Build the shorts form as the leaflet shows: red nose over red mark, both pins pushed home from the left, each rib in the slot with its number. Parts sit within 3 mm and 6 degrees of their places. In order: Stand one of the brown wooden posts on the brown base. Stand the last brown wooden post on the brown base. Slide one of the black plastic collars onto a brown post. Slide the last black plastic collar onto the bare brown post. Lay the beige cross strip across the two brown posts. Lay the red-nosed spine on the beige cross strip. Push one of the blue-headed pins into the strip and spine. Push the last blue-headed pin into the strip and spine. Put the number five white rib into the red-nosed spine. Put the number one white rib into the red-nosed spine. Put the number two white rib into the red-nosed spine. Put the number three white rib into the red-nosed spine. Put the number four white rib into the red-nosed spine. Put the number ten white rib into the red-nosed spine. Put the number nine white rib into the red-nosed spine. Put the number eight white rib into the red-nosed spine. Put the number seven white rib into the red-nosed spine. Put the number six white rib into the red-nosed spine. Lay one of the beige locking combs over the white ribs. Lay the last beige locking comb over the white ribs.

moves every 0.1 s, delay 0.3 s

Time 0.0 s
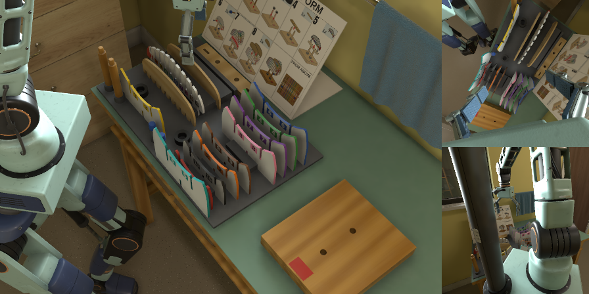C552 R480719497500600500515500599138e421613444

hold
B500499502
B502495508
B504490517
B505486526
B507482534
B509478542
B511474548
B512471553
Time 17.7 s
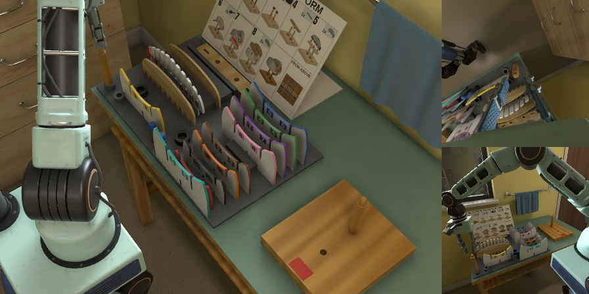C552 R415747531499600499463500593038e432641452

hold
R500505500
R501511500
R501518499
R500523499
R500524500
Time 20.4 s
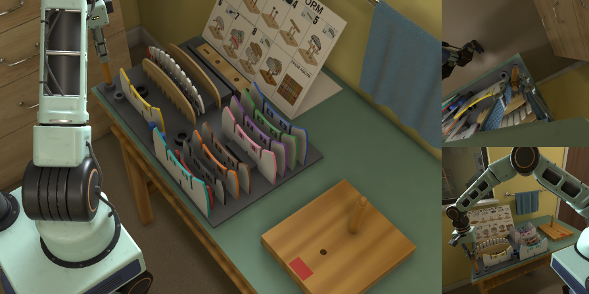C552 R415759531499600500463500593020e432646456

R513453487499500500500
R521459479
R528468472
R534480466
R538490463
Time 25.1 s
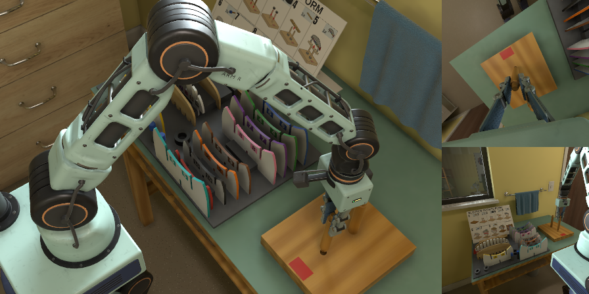C552 R552754400500600500462500593020e485628395

R501508500
R500509500
R500508500
hold
R500501500
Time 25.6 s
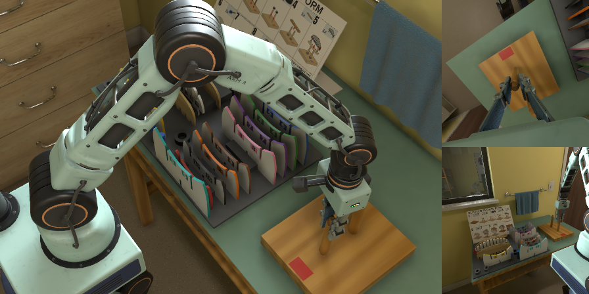C552 R552759400499600500462500593020e487630396

hold
hold
R500500500500500500516
hold
hold
hold
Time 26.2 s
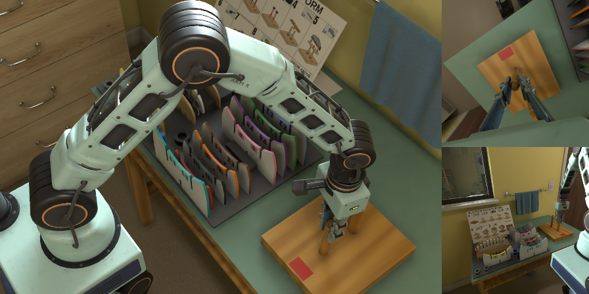C552 R552761400500600500462500593020e489631396

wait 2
R500497500
R500492500
R499484501
R499475502
R495466505500501500500
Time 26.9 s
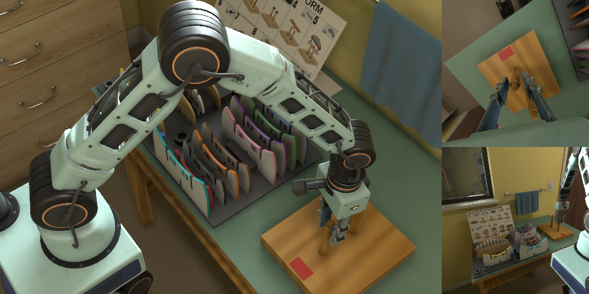C552 R552760400499600500462500593036e488631396

R490461510
R482465519500502500500
R475473527
R469486532500503501514
R466497536500504501500
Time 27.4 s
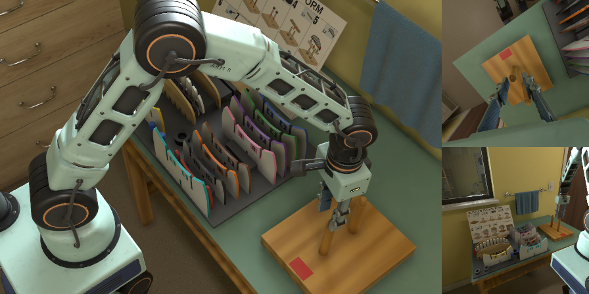C552 R550746402500600500463500593036e479624395

R464504538500503501500
R464506538500503501500
R464506538501503501500
R464506538501503500500
R464507538500503500500
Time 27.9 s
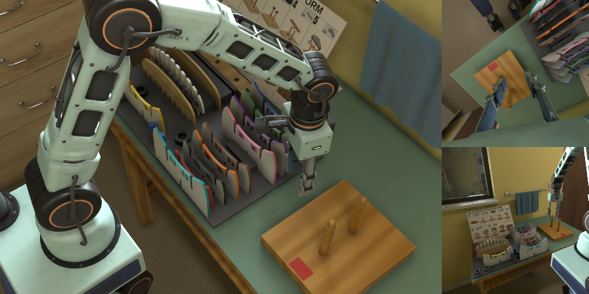C552 R533739420500600500468500595050e465617399

R464507538500503501500
R464507538501504501500
R464506538501504500500
R463506539500503500500
R464507539500503501500
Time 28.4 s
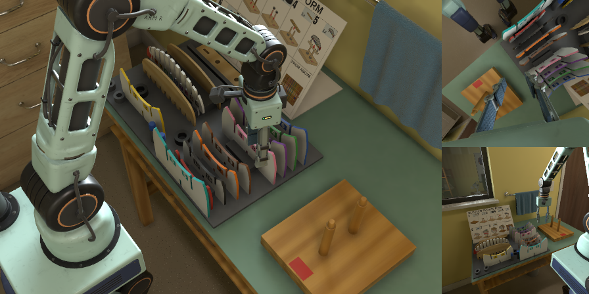C552 R513743440500600499474501597050e457615403

R465507538501503501500
R464507538501503500500
R465510537501503500500
R465515537501503501500
R468523534500503501500
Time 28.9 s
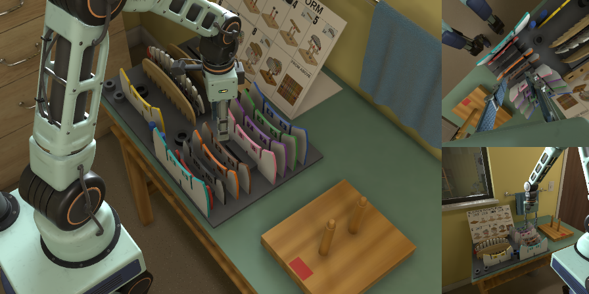C552 R492746460500600500480500598050e452616411

R472530530500503500500
R478537523501502500500
R484544517
R490543510501501500500
R495538505
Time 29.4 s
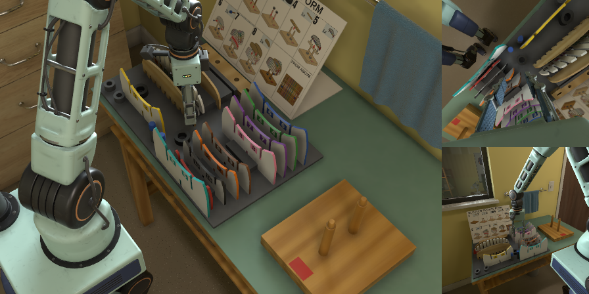C552 R474756479500600499486501599050e450622425

R499529502
R500520500
R500511500
hold
hold
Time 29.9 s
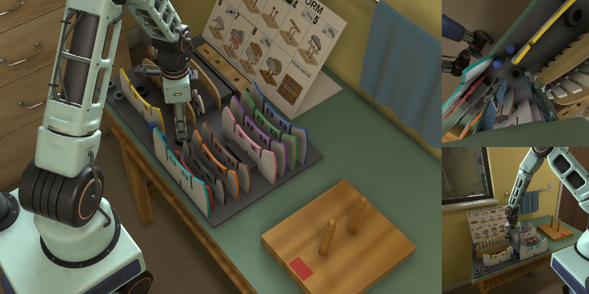C552 R469778484499600499488501599050e453633441

hold
R500503500
R500508500
R500513500
R500515500
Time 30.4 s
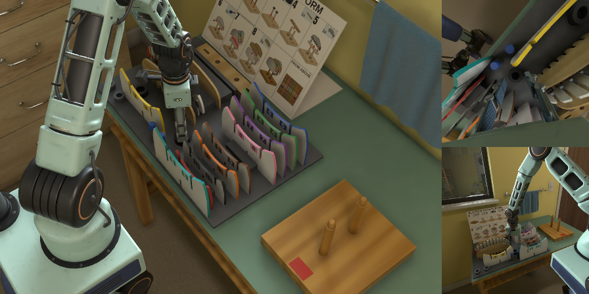C552 R469780484499600500488500599050e453635442

R500514500
R500509500
R500505500
R500501500
hold
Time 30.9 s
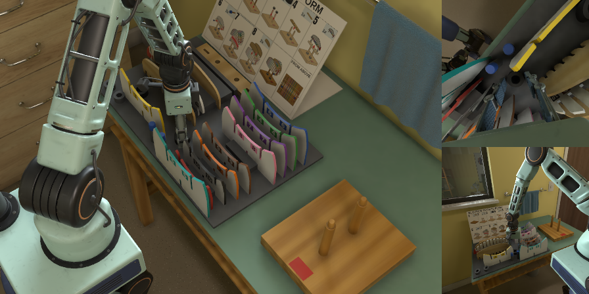C552 R469787484499600500488500599050e455639446

R500500500500500500460
R500500500500500500460
R500500500500500500460
R500500500500500500460
hold
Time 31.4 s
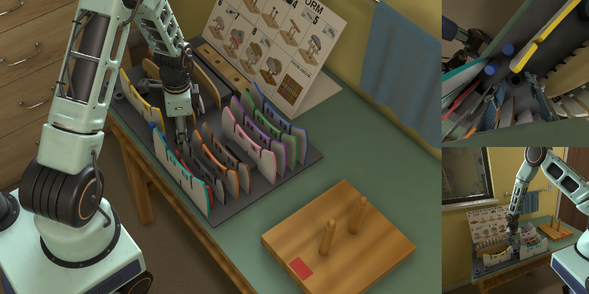C552 R469788484499600500488500599046e455640446

hold
hold
hold
R500495500
R500489500
R500482500
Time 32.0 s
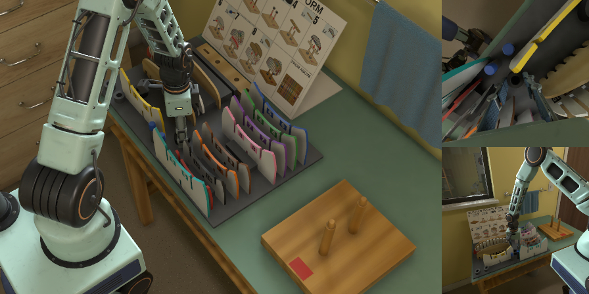C552 R469788484499600500488500599040e455640446

R500477500
R501466499e497479479
R503457498
R509452494
R514452489
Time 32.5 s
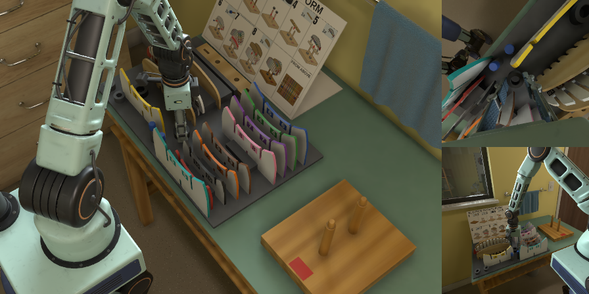C552 R469781484499600500488500599040e453635442

R523456483
R531462477
R537473473
R541481470
R543487469
